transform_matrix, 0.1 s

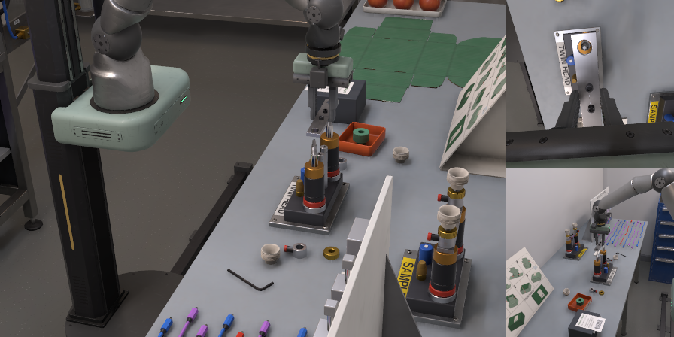R 566 -141 228, 0 0 -100, 100 0 0, 27. Base. Camera 940 -1644 999, -29 82 -50, 95 31 -4
matrix: 0.000 1.000 0.002 0.566 1.000 0.000 0.001 -0.141 0.001 0.002 -1.000 0.228; gripper: 0.027
base: 0.000 0.000 0.000

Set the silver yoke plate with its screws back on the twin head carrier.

matrix: 0.000 1.000 0.000 0.565 1.000 0.000 -0.001 -0.142 -0.001 0.000 -1.000 0.224; gripper: 0.002
